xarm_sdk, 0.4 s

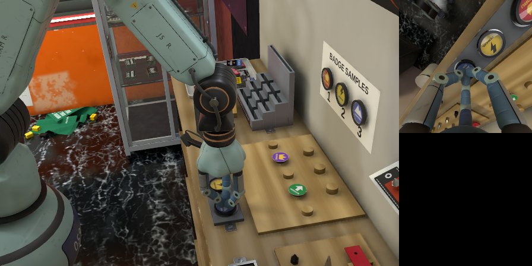R 396 -73 35, 0 0 -100, 98 20 0, 0, tips 0 -6 148, 7 5 147, -7 5 148. Base. Camera 315 -736 629, 6 84 -54, 99 -12 -9
arm.set_servo_cartesian([396.4, -72.8, 34.7, 179.8, 0.0, 101.4])
arm.set_gripper_position(0)
arm.move_thumb(0.0, -5.8, 147.6)
arm.move_index(7.2, 4.8, 147.1)
arm.move_middle(-6.7, 4.6, 147.7)
base.move(0.0, 0.0, 0.0)

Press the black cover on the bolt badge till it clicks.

arm.set_servo_cartesian([395.5, -15.8, 47.1, 179.8, -0.1, 101.4])
arm.set_gripper_position(3)
arm.move_thumb(0.0, -2.1, 145.7)
arm.move_index(2.5, 1.9, 144.6)
arm.move_middle(-1.3, 0.4, 145.1)
base.move(-0.2, 0.2, 0.0)
